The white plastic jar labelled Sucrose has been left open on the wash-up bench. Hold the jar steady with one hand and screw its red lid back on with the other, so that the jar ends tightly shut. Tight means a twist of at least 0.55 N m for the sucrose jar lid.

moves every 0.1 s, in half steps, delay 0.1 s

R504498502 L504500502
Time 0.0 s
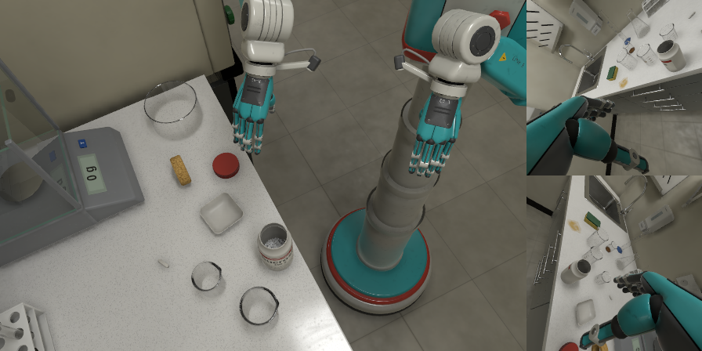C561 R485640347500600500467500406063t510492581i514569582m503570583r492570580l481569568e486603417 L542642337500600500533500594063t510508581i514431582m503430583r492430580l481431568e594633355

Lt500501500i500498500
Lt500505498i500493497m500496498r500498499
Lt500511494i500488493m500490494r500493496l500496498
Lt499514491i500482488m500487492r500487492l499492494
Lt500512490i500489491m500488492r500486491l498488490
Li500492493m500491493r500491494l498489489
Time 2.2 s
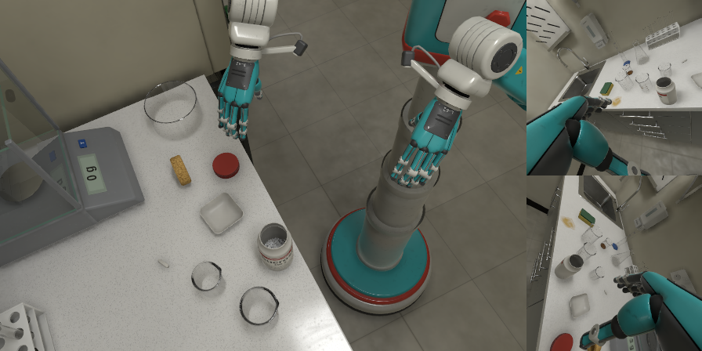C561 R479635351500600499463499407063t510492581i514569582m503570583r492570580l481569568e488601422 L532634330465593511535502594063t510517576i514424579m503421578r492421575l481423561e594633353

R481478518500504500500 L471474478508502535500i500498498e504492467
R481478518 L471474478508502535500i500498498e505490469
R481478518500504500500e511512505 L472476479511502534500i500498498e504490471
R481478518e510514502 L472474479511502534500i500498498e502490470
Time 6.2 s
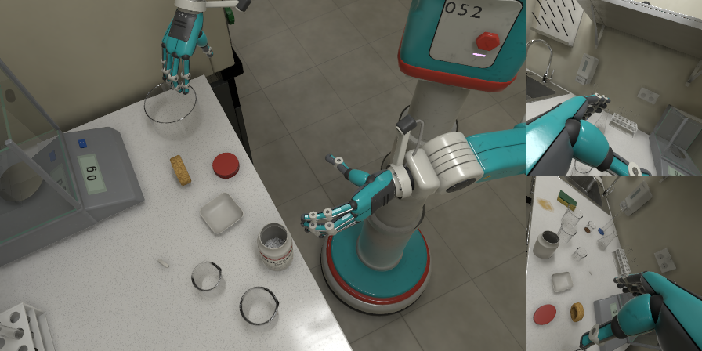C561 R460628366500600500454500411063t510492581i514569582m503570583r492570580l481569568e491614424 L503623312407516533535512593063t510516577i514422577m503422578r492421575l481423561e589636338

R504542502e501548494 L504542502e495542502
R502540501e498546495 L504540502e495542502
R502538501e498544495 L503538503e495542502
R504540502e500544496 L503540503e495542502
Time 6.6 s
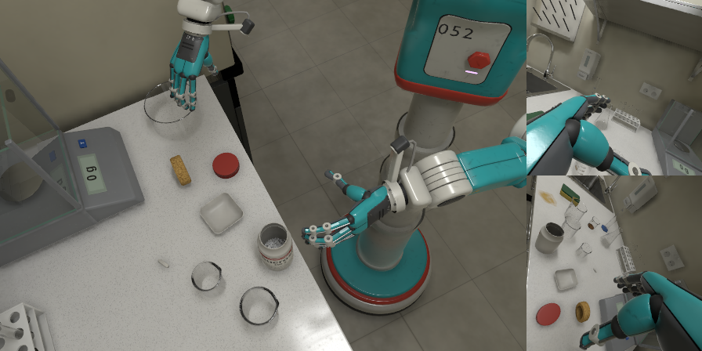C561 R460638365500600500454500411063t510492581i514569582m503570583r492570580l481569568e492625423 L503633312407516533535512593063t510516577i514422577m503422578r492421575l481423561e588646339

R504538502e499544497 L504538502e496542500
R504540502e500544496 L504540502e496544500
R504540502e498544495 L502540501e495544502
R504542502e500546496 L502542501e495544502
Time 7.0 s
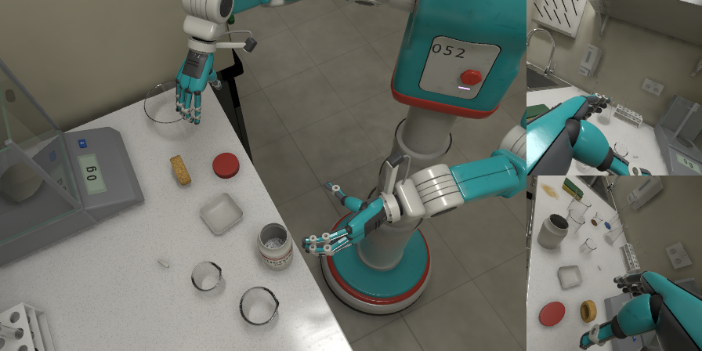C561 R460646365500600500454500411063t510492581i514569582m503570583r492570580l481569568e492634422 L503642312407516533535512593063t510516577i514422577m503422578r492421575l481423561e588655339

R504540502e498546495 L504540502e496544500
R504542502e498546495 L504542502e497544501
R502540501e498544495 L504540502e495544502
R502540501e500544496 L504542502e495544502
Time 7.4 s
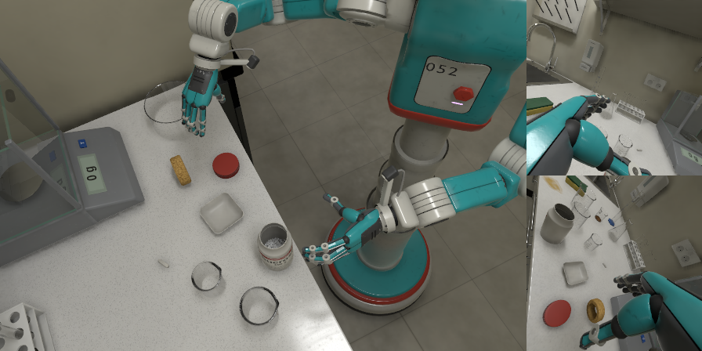C561 R460657365500600500454500411063t510492581i514569582m503570583r492570580l481569568e492647421 L503652312407516533535512593063t510516577i514422577m503422578r492421575l481423561e587667340

R504538502e498544495 L504540502e496544500
R504540502e500546496 L504540502e496544500
R504542502e500546496 L504540502e495544502
R504542502e500544496 L502540501e495544502
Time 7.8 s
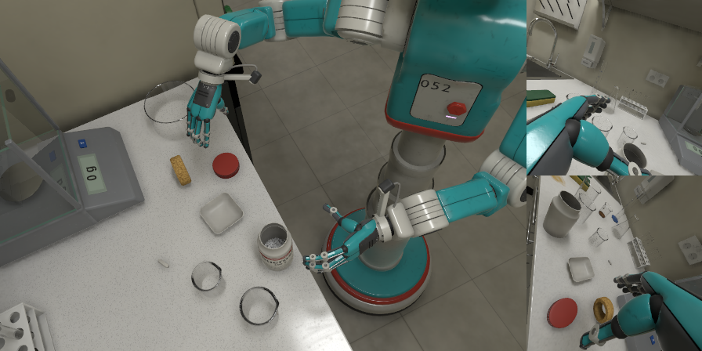C561 R460666365500600500454500411063t510492581i514569582m503570583r492570580l481569568e493657421 L503661312407516533535512593063t510516577i514422577m503422578r492421575l481423561e587677341

R504542502e500546496 L502542501e496544500
R502542501e500546496 L504542502e496544500
R502540501e498546495 L504542502e497544503
R503540503e500546496 L504540502e495544502
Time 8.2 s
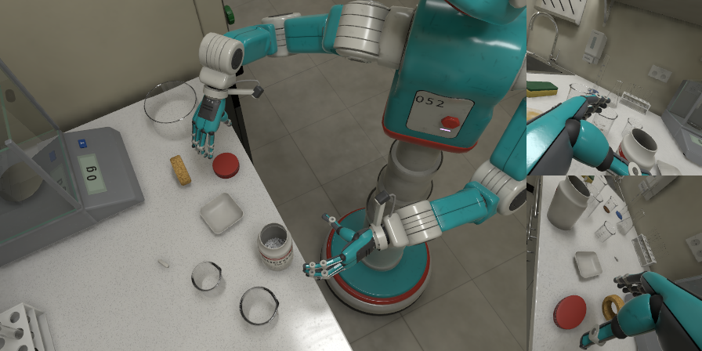C561 R460674365500600500454500411063t510492581i514569582m503570583r492570580l481569568e493664420 L503669312407516533535512593063t510516577i514422577m503422578r492421575l481423561e587684341

R504540502e500546496 L503540503e495544502
R504538502e498544495 L503538503e495544502
R504534502e496544494 L502534501e492544503
R502526501e493540492 L502526501e490542502
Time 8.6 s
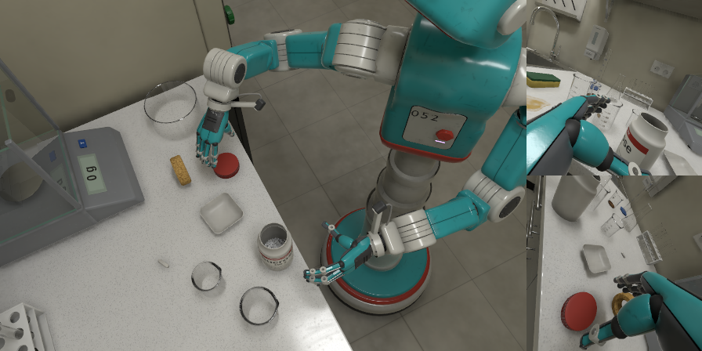C561 R460683365500600500454500411063t510492581i514569582m503570583r492570580l481569568e493674419 L503678312407516533535512593063t510516577i514422577m503422578r492421575l481423561e586694342

R502516501e494528493 L504518502e493528501
R504508502e498514495 L504508502e495512502
Le497502503
hold
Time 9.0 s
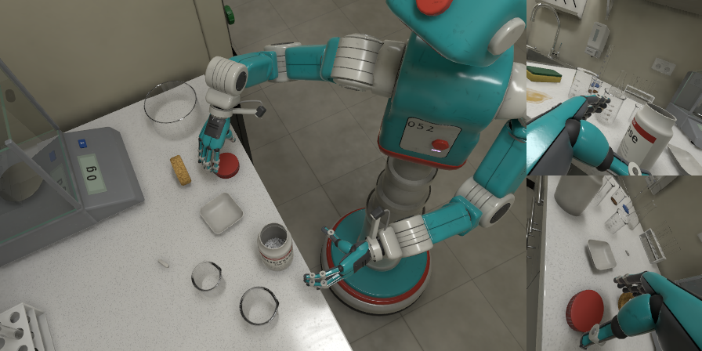C561 R460687365500600500454500411063t510492581i514569582m503570583r492570580l481569568e492680418 L503682312407516533535512593063t510516577i514422577m503422578r492421575l481423561e585700342

hold
L499500502
R501506503 L489504504e494496493
R503514503 L480508506e490492489
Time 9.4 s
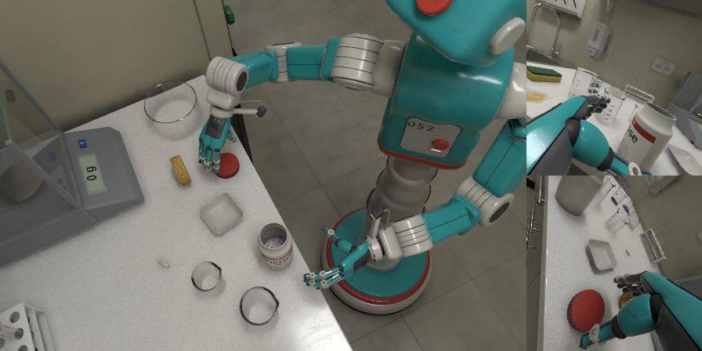C561 R461687365500600500454500411063t510492581i514569582m503570583r492570580l481569568e493680418 L503682312407516533535512593063t510516577i514422577m503422578r492421575l481423561e584700343

R503522503 L467512509e481490489
R503528503 L457514511e471488491
R503528503 L452512513e465486495
R504528502 L454510514e464484497
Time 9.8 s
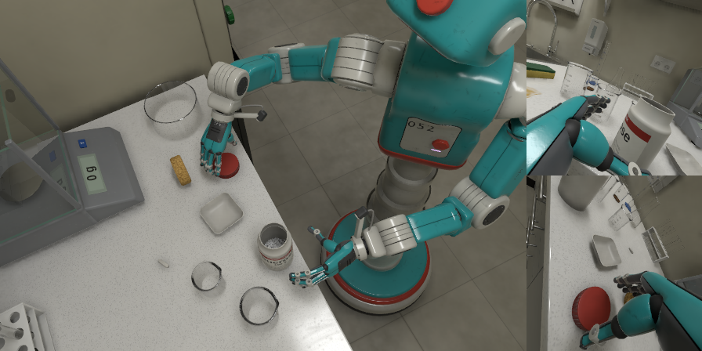C561 R460691366500600500454500411063t510492581i514569582m503570583r492570580l481569568e495682419 L496685313407516533535512593063t510516577i514422577m503422578r492421575l481423561e581698341

R504524502 L462506516e469484497
R504520502 L469504515e472486498
R502514501 L478502510e478488499
R502510501 L485502509e483490499
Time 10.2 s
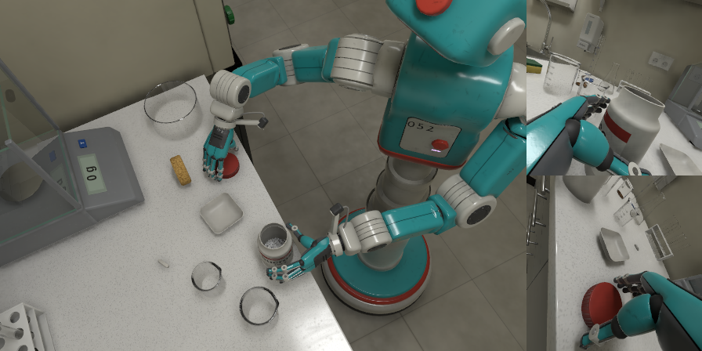C561 R460697366500600500454500411063t510492581i514569582m503570583r492570580l481569568e498684419 L486687316407516533535512593063t510516577i514422577m503422578r492421575l481423561e573695340

L493500506
R504500502
hold
Rt500505501i500496501m500495500r500495500l500497502 Lt500498502i500506503m500505503r500504503l500504503
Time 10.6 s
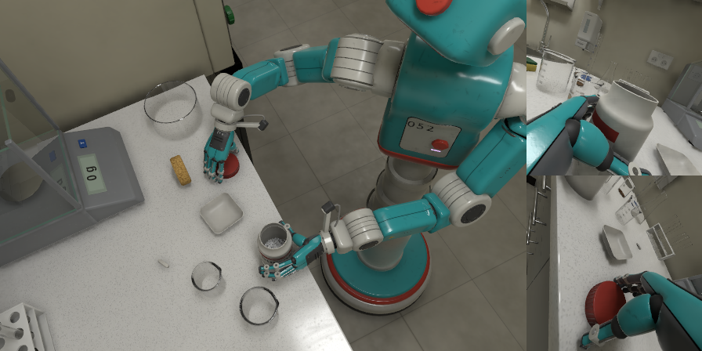C561 R460698366500600500454500411063t510492581i514569582m503570583r492570580l481569568e498684419 L484687317407516533535512593063t510516577i514422577m503422578r492421575l481423561e572694340

Ri500495501 Lt500495502
Rt500506500i500494500m500495500r500495500l500496502 Lt500495502i500505503m500505503r500504503l500505503
Rt500505500i500496500m500495500r500495500l500496502 Li500504502m500505502r500505503l500505504
Rt500504500i500496500m500495500r500495500 Li500504502m500505502r500506502
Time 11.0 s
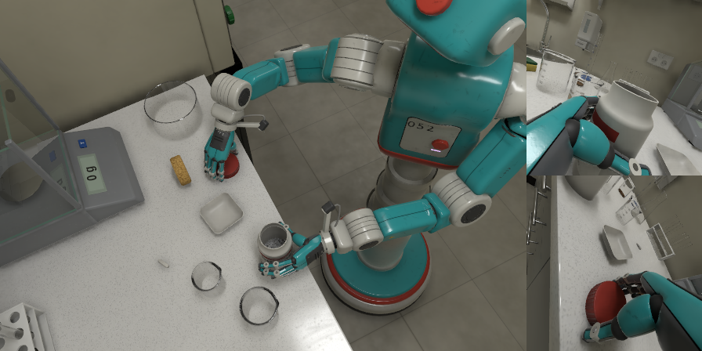C561 R461698366500600500454500411057t510498582i514564583m503565583r492565580l481565569e498684419 L484687317407516533535512593063t510513579i514427580m503426581r492425578l481428565e572694341

Rt500505500i500495500m500495500r500495500l500497501 Lt500499501i500504502m500504502r500506501l500504503
Rt500501500m500501500r500495500l501496501 Lt500503499m500504501r500505501l501504502
Rt500508500i500498500m500498500l500496501 Li500503501m500506501r500506500l501503502
Rt501525498i500491500m500494499 Li500501500m500505500r500506500
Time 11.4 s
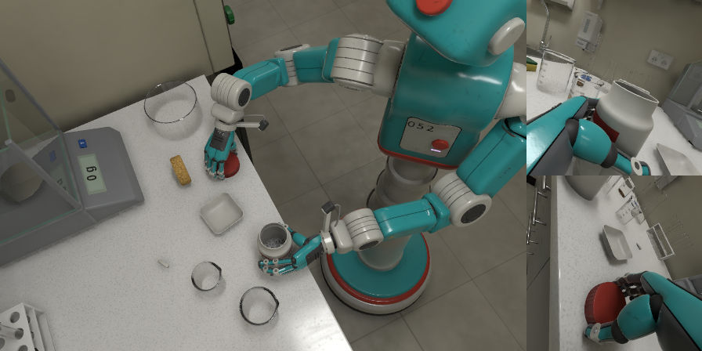C561 R461698366500600500454500411052t510499582i514560583m503562583r492559580l482561571e498684419 L484687317407516533535512593063t510512579i514431582m503432583r492432580l481433568e572694341

Rt502539492i499483499m500489499r500496500 Li500498499m500504499r500505500
Rt503541489i499479498m500488499r500494500 Li500497499m500504499r500506500l500503502
Rt502540487i499477497m501486498r501493500l500498500 Lm500505500r500505500l500504502
Rm501485498 Li500498500m500505501r500505500
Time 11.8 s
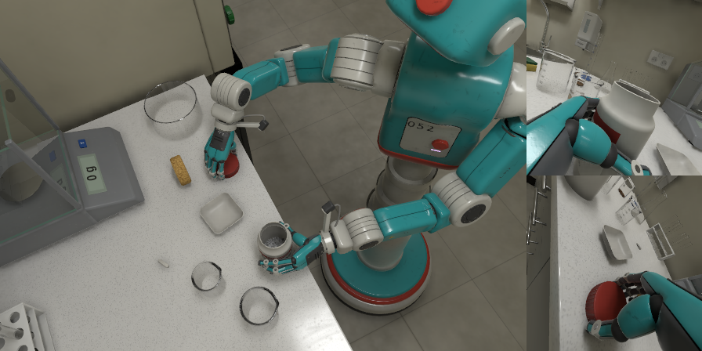C561 R461698366500600500454500411048t511503582i514560583m502562583r491559580l481558572e498684419 L484687317407516533535512593063t510514578i514431582m503438582r492439580l482435570e572694341

Lm500505501r500505500l500503501
Lm500505500r500505500l500504501
Lm500505500r500505500l500504501
Lt500498501i500501501m500500499r500497500l500504501
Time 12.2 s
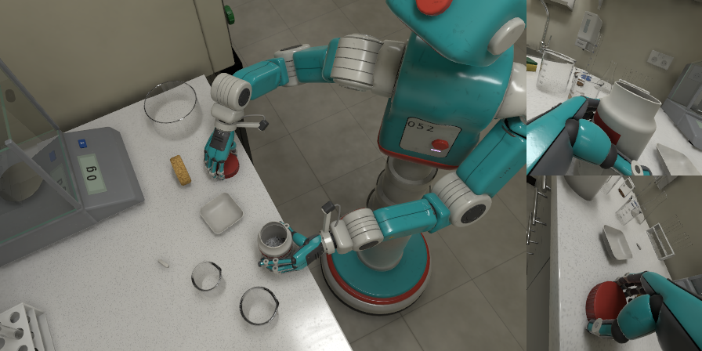C561 R461698366500600500454500411048t511503582i514560583m502562583r491559580l481556572e498684419 L484687317407516533535512593063t510515578i514430582m503443583r492445580l482440572e572694341

Lt500484504i500509502m500503499l500499500
Lt500469504i500517503m500508498r500497500l500499500
Lt501462500i499521502m500513497r500503500
Li499518501m500517496r500506500
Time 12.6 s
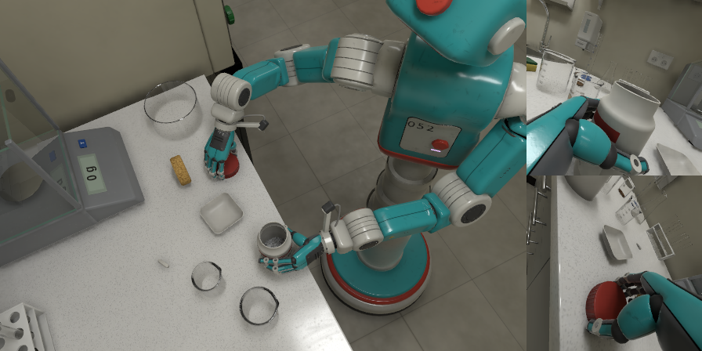C561 R461698366500600500454500411048t511503582i514560583m502562583r491559580l481556572e498685419 L484687317407516533535512593056t510505581i514437584m503442583r492442580l482441572e572694341

Rt501539487 Lt501462498i500525497m501525493l500507500
Lr500506499
Lt500460497i500521497r500506499l500505500
Lt500458497i500517498l500501500
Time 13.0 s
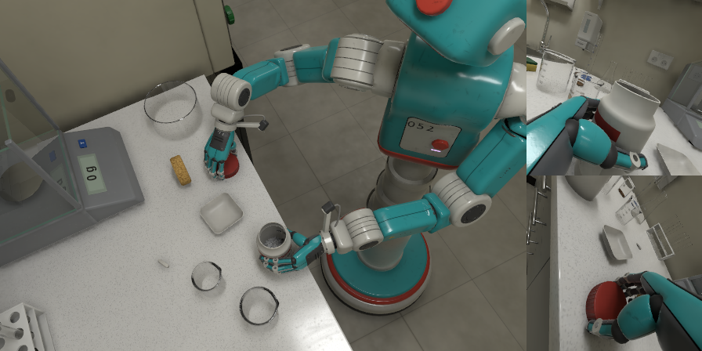C561 R461698366500600500454500411048t511503582i514560583m502562583r491559580l481556572e498685419 L484687317407516533535512593053t511506581i514442584m503444583r492444580l482445572e572694341

hold
hold
hold
L506496501t499460497i500518498r501506500l500503500
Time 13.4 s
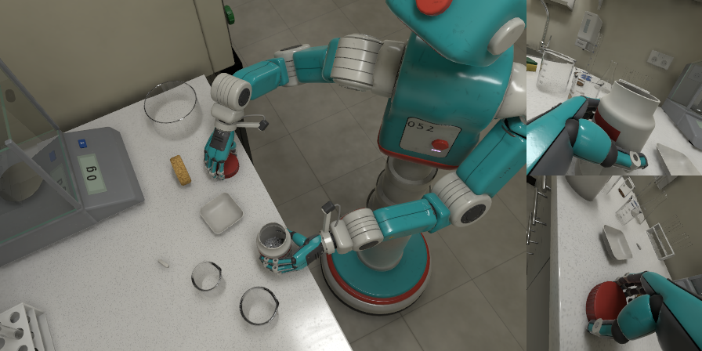C561 R461698366500600500454500411048t510503582i514560583m502562583r491559580l481556572e498685419 L484687317407516533535512593053t511505581i514442583m504443583r491444580l482444572e572694341

Rt500539487
hold
hold
R503488499
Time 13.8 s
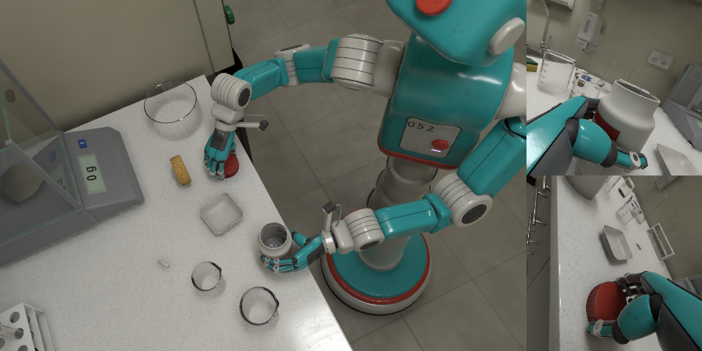C561 R461698366500600500454500411048t508503582i514560583m502562583r491560580l481556572e498685419 L484687317407516533535512593053t511505581i514442583m504443583r492443580l482444572e573694340

R505476498 L503500503t498461497l501504501
R506462496499498502500 Le501498494
R507450494500494500500t504539488 L504500502499500502500
R509436491500484500500 L504500500t499462498l500503500
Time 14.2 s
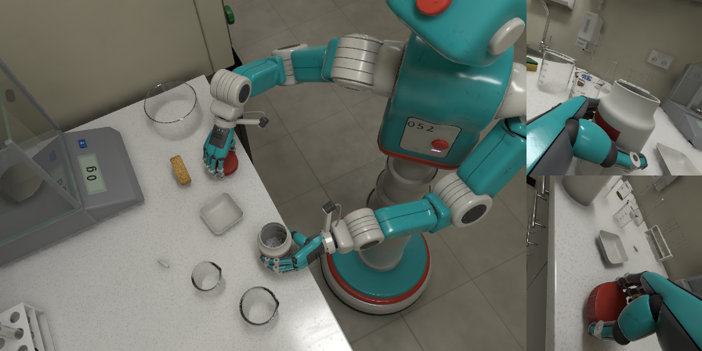C561 R461693365500600500455500411048t508503582i514560583m502562583r491560580l481556572e495682418 L484687317407516533535512593053t510505581i514442583m504443583r492443580l482444572e573694340

R510426487500472500500 L504502502
R514422478500460500500 Le501496494
R520424470500450500500t505539487
R529432456500446500500
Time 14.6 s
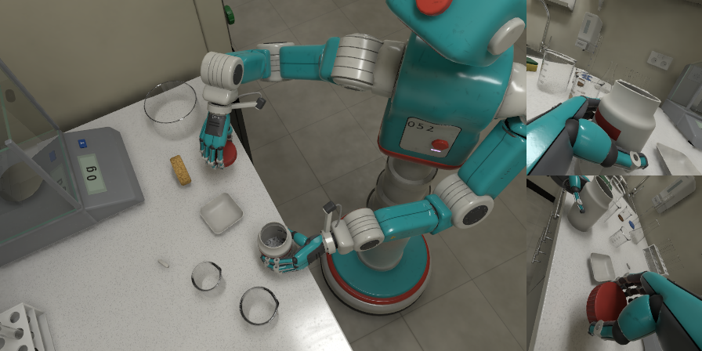C561 R463679362500600500472500404048t508503582i514560583m502562583r491560580l481556572e487676415 L484687317407515533535513593053t511505581i514442583m504443583r492443580l482444572e573694339

R534444445500444500500
R540462437500442500500 Ll500504501
R542476431498442499500
R544488428498444499500
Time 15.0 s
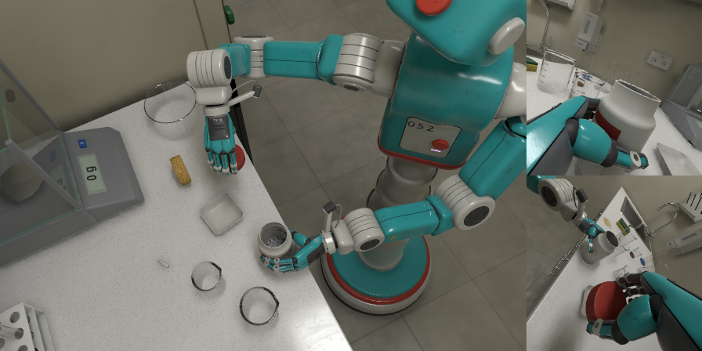C561 R469668351500600501513501401048t511503582i514560583m502562583r491559580l481556572e477663408 L484687317407515533535513593053t511505581i514442583m504443583r492444580l482445572e573694339

R545496426500444500500
R544502428500444500500 Ll500503500
R542504431498444499500
R537506438498446499500
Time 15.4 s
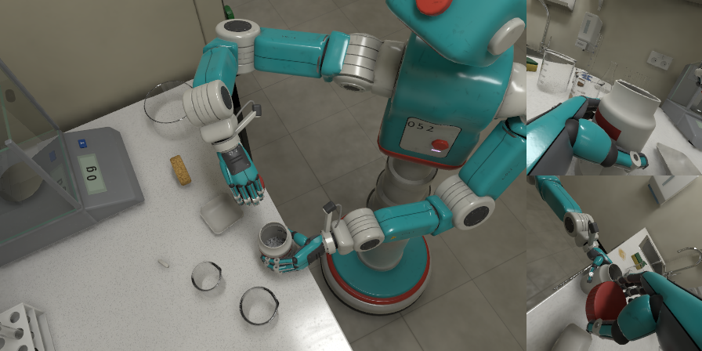C561 R478666335500600501553501415048t511503582i514560583m502562583r491559580l481556572e473646398 L484687317407515533535513593053t511505581i514442583m504443583r492444580l482445572e573694339

R533508447497450501500
R529508456497458501500t501539488i499477497r502493499
R525508463498468499500
R519508472500480500500 Lm499524493l501504501
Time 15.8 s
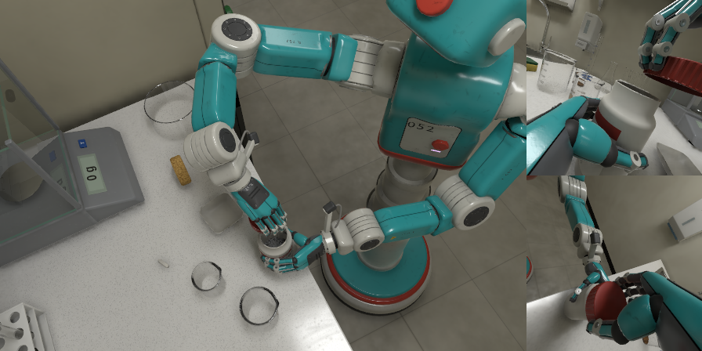C561 R484668323500600500579500439048t511503582i514560583m502562583r491559580l481556572e474634384 L484687317407515533535513593053t511505581i514442583m504443583r492444580l482445572e573694339

R515506481500488500500
hold
R504500500 Ll500503500
hold
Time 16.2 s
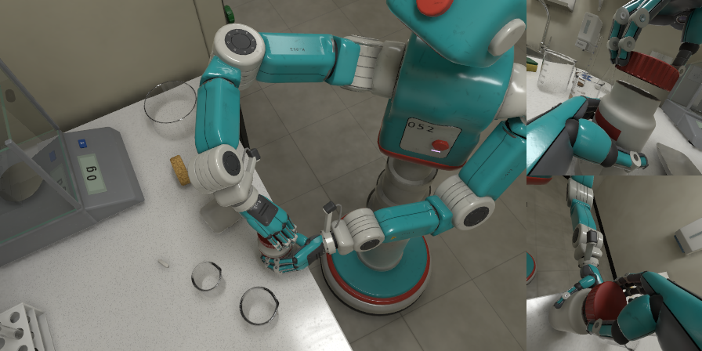C561 R487669318500600500585500448048t511503582i514560583m502562583r492559580l481556572e475632378 L484687317407515533535513593053t511505581i514442583m502443584r492444580l483445572e573694339

hold
hold
R501506503
R500512504
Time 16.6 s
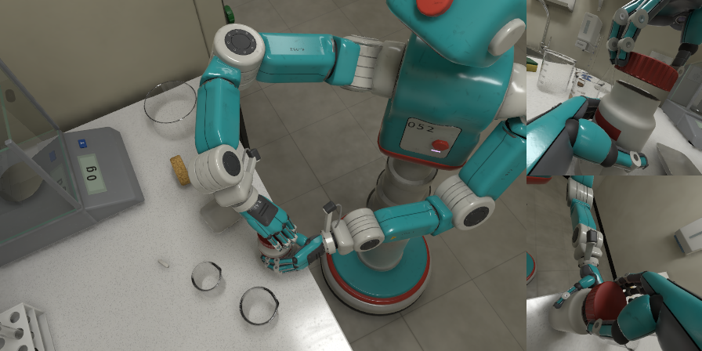C561 R487669318500600500585500448048t511503582i514560583m502562583r492559580l481556572e475632378 L484687317407515533535513593053t511505581i514442583m502443584r492444580l482445572e573694339

R501514503
R503514503
R504512502
R504512502
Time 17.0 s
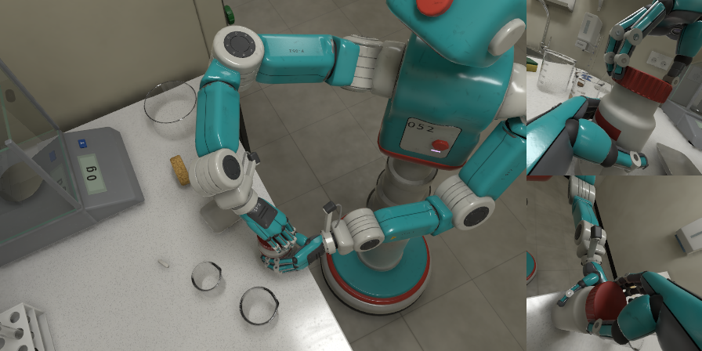C561 R487673318500600500585500448048t511503582i514560583m502562583r492559580l481556572e475634378 L484687317407515533535513593053t511505581i514442583m502443584r492444580l482445572e573694339

R504510502
R503508503
Lt497461497l500504501
hold
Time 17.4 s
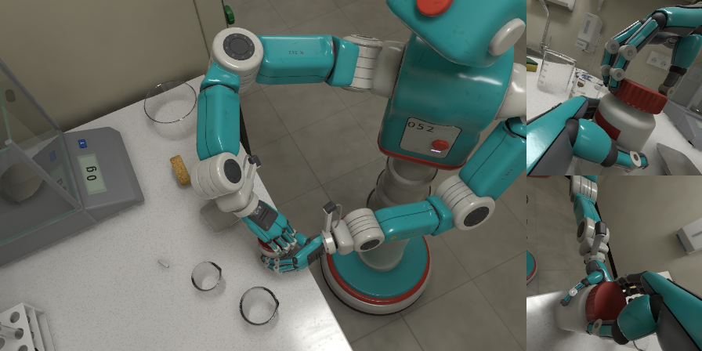C561 R487675319500600500585500448048t511503582i514560583m502561583r492559580l481556572e474634378 L485687317407515533535513593053t511505581i514442583m502443584r492444580l482445572e573694339

R502502501
hold
Rt500540487m502486498r501493500 Ll500503500
R504502502500510500500
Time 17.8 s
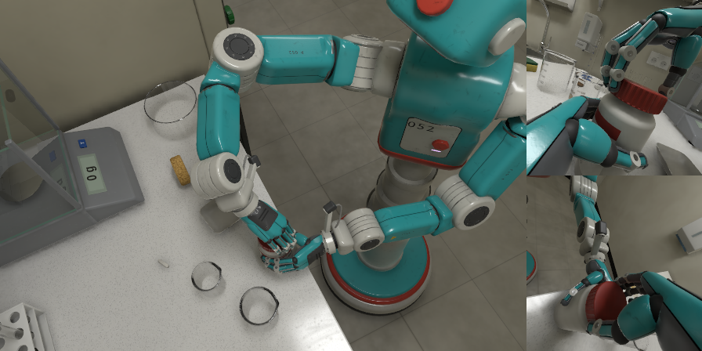C561 R487675318500600500585500448048t511503582i514560583m502561583r492559580l481556572e474634377 L485687317407515533535513593052t511505581i514442583m502443584r492444580l482445572e573694339

R504502500500530500500
R504502500499554502500e495504531
R503502499499578502500
R503502499500594500500
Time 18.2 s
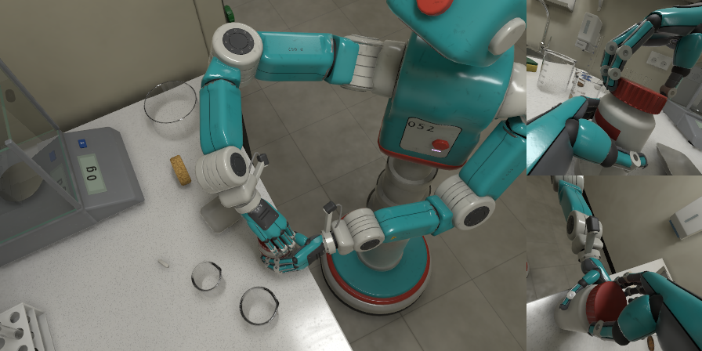C561 R487675318500600500573500431048t508503582i515559583m504561583r492559580l481556572e474634381 L485687317407515533535513593052t511505581i514442583m502443584r492444580l482444572e573694339

R503502499500600500500t504540488m499486499
R503502499500600500500e514464508
R503502499500598500500
R503502499500598500500
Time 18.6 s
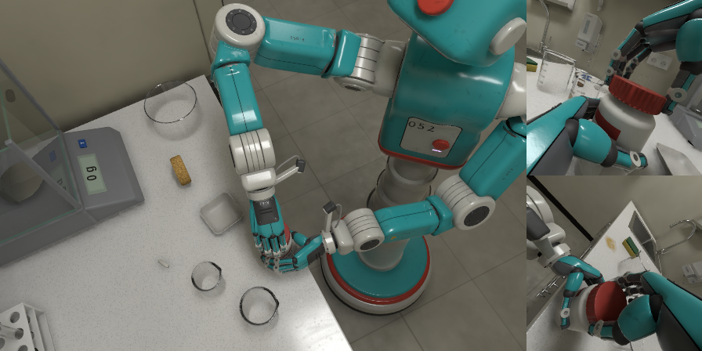C561 R487675318500600501512501401048t509503582i515559583m503562583r492559580l481556572e475630387 L484687317407515533535513593052t511505581i514442583m502443584r492443581l482444572e573694339

R501502498499600502500
R500502500499600502500t505540488m500485498
R500502500499600502500e521482439
R500502500499600502500e511506437
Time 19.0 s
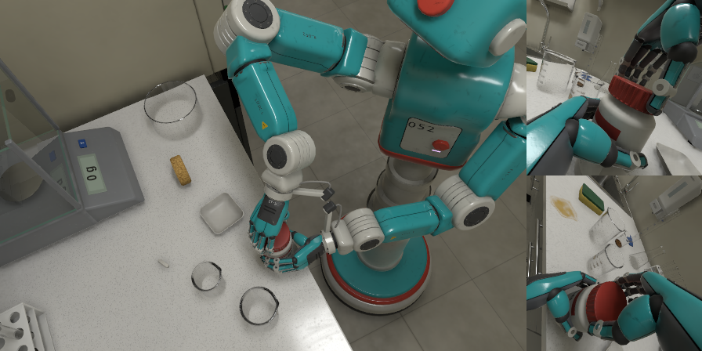C561 R487675317500600500444501417048t509503582i515559583m503562583r492559580l481556572e481619380 L484687317407515533535513593052t511505581i514442583m502443584r492444581l482444572e573694339

R500502500499600502500e507520435
R502502501500588500500e509522442
R502502501500570500500e505522454
R501502503500544500500
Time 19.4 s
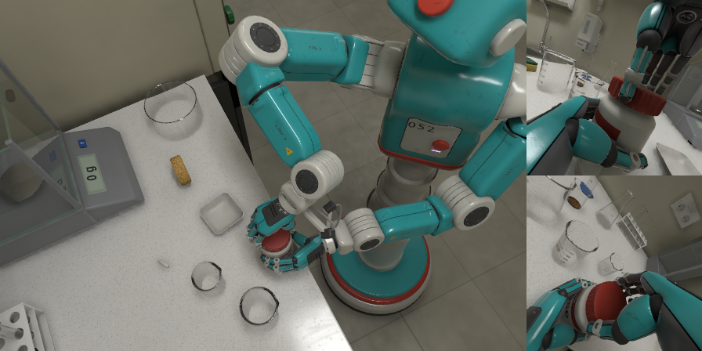C561 R486675316500600500403500477048t510503582i515559583m503561583r492559580l481556572e483623366 L484687317407515533535513593052t511505581i514442583m502443584r492444581l482445572e573694339

R503502503500520500500
hold
R504502502
hold
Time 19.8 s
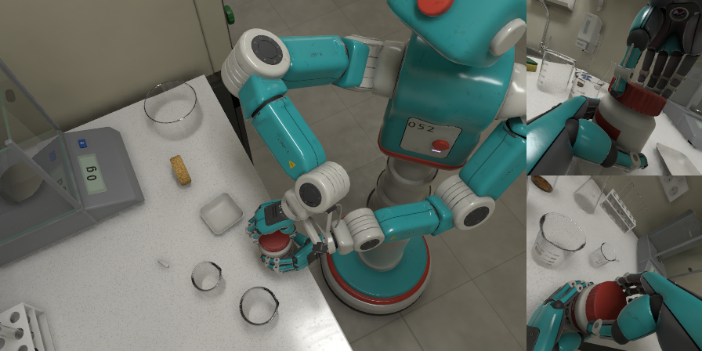C561 R486675317500600500400500491048t511503582i515559583m503561583r492559580l481556572e484623364 L484687317407515533535513593052t511505581i514442583m502443584r492444581l482445572e573694339

Rt502531493i498483498m501489499r501495500
Rt500511500i499494500m500496500r500498500
Rt500499500i500501500m500501500r500501500l500501500
Rt500497499i500503500m500503500r500503500l500504500
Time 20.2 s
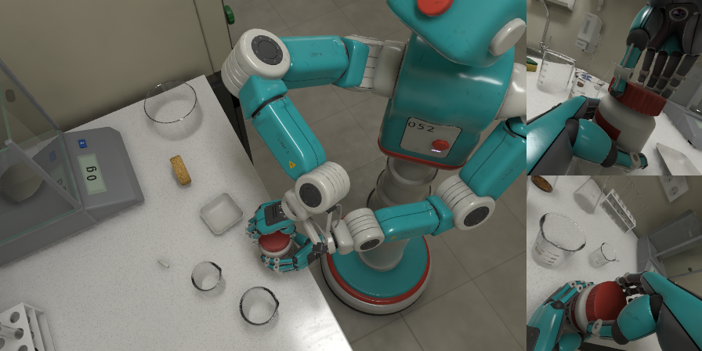C561 R486675317500600500400500491049t511502582i514560583m503562583r492559580l481556572e484623364 L484687317407515533535513593052t511505581i514442583m502443584r492444581l482445572e573694339

R504502502500498500500t500496499i500505500m500505500r500505500
Rt500486497i500507500m500508500r500508500l500511495
R504498502499496502500t500490499m500505500
R504498502499480502500t500495500i499503499r500505500
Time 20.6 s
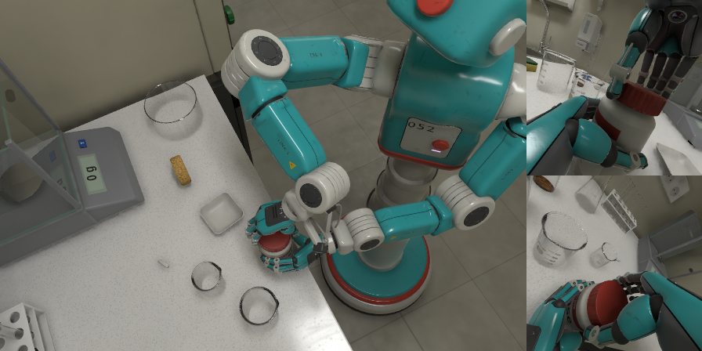C561 R486676317500600500401500489063t510492581i515568583m503569583r492567580l481564570e484623364 L484687317407515533535513593052t511505581i514442583m502443584r492444581l482445572e573694339

R504498502500458500500t500502501l500503498e482510525
R503498503500432500500
R505496504500414500500
R505496504500404500500
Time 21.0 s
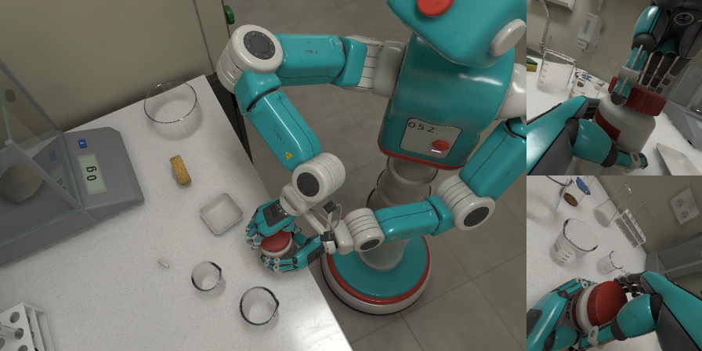C561 R487675317500600500408500461063t510491581i514569582m503570583r492570580l482567569e480625370 L484687317407515533535513593052t511505581i514442583m502443584r492444581l482445572e573694339

R505498502500402500500
R505498504500402500500
R506498505500402500500
R504498506500402500500e487536534
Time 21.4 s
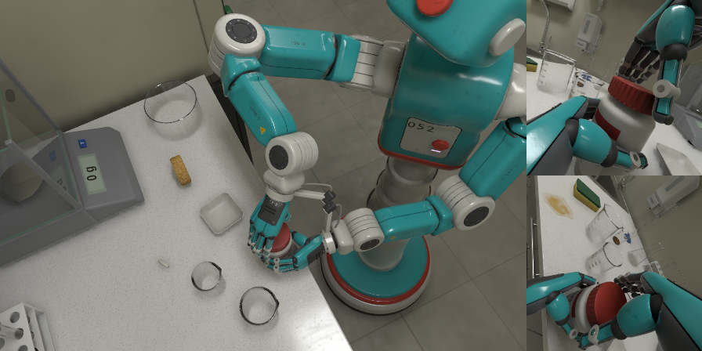C561 R487675317500600500463500407063t510492581i514569582m503570583r492570580l482566569e474633385 L484687317407515533535513593052t511505581i514442583m502443584r492444581l482445572e573694339

R502498505500402500500
R502500505499400502500
R502498505499400502500
R502498505500400500500
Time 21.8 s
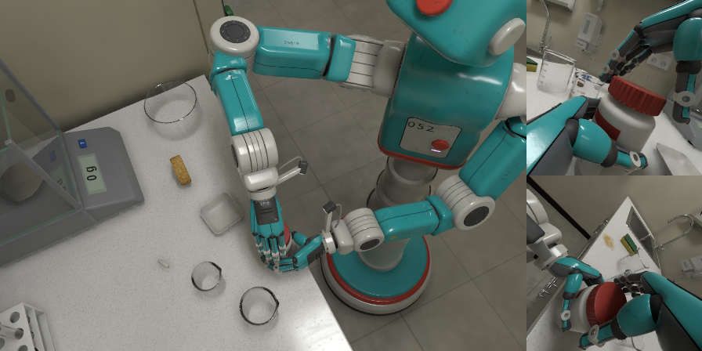C561 R487675318500600500533500406063t510492581i514569582m503570583r492570580l482566569e473638386 L484687317407515533535513593052t511505581i514442583m502443584r492444581l482445572e573694339

R502498505498404499500t499505501i500494501m500495500r500495500l500495502
R503498503498420499500i500492501 Lm501524492r499505500l499504501
R503498503498442499500t500507501i500492501m500495500r500495500l500495502
R504498502500468500500t500505500i500494500m500495500r500495500l499495501
